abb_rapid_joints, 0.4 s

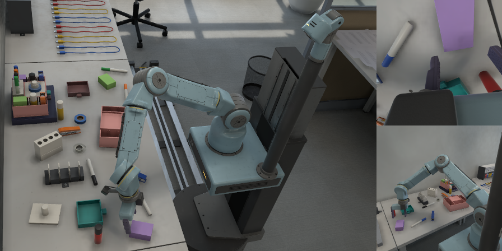R joints 2 60 52 94 -59 66 -113, 511 286 67, -19 8 -98, 40 92 0, 72. Torso joints 475. Base. Camera 774 1123 1313, -32 -67 -67, -94 28 16
MoveAbsJ [1.9,59.9,51.9,93.6,-58.7,65.6,-112.5], vmax, fine, tool0;
g_MoveTo 72.0;
Set_torso [475.4];
Set_base [0.0,0.0,0.0];

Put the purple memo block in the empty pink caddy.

MoveAbsJ [0.9,60.9,50.9,93.2,-59.3,64.7,-111.9], vmax, fine, tool0;
Set_base [0.0,-0.1,0.0];
